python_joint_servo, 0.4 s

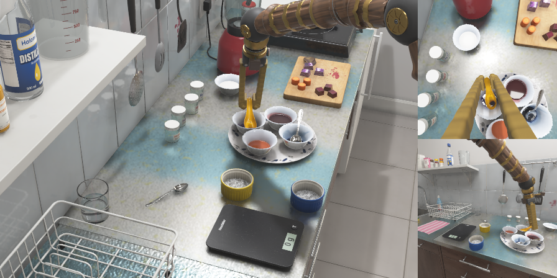R joints -8 38 80 -12 49 -139, 1067 92 931, 25 -12 -96, -44 -90 0, 15. Camera -357 951 1951, 73 -37 -58, -44 -90 2
arm.servo_j([-0.135, 0.665, 1.402, -0.210, 0.852, -2.429])
arm.gripper.move(0.015)

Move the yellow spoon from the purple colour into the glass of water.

arm.gripper.move(0.000)
